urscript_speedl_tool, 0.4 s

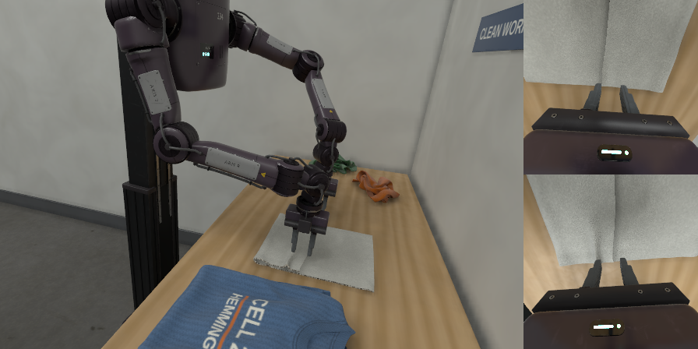R 145 502 754, -3 100 1, 96 3 -29, 34. L 223 501 995, -2 100 0, -95 -2 30, 34. Base. Camera 1372, 2 36 93, 100 -7 0

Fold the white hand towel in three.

speedl(in_tool([-0.002, 0.038, -0.064, -0.04, 0.00, 0.00]), a=5) # right
rq_move(177) # right
speedl(in_tool([-0.001, -0.036, -0.063, 0.05, 0.00, 0.00]), a=5) # left
rq_move(176) # left
set_base([0.000, 0.000, 0.000])
